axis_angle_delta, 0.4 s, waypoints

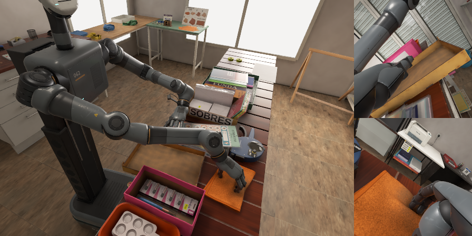R 804 -125 961, 4 0 -100, 95 -30 4, 59, tips 17 8 123, 27 82 125, 6 84 124, -16 84 121. L 510 66 983, 2 -33 -94, -5 94 -33, 26, tips 58 -103 74, 33 -140 101, 6 -153 101, -22 -141 101. Base. Camera 685 -645 1662, -18 76 -63, 96 27 4

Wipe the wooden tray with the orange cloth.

right position: 0.0 -0.1 -0.3; rotation: -0.36 -0.61 -0.70 0.1; gripper: 4.5; thumb: 0.0 0.8 0.0; index: 0.0 -0.7 0.0; middle: 0.0 -0.8 0.0; ring: 0.0 -0.8 0.0
left position: 0.1 0.0 -4.5; rotation: 0.99 -0.17 0.00 1.0; gripper: 2.6; thumb: 0.0 0.0 0.0; index: 0.1 -0.3 -0.4; ring: 0.0 -0.3 -0.5
base: 0.0 0.0 0.0
